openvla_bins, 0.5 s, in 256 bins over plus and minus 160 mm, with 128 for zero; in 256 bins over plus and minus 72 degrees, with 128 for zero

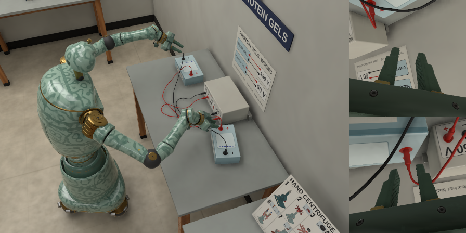R 221 42 1762, 73 22 64, -34 -70 63, 27. L 36 -427 2034, 83 39 40, 31 -92 26, 27. Base. Camera 1495, -1 -65 -76

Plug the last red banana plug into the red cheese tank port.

80 91 61 106 119 111 156 128 128 128 128 128 128 63 128 128 128
